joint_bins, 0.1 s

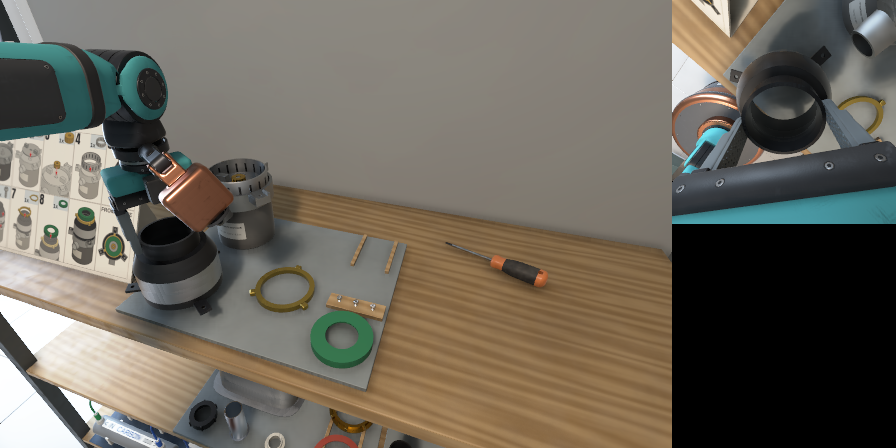R joints -3 -4 103 0 80 125, 618 25 143, 0 0 -100, 84 -54 0, 87. Base. Camera 257 -358 461, 80 23 -55, 28 -96 0

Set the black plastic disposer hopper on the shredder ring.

128 128 120 128 136 128 179 128 128 128
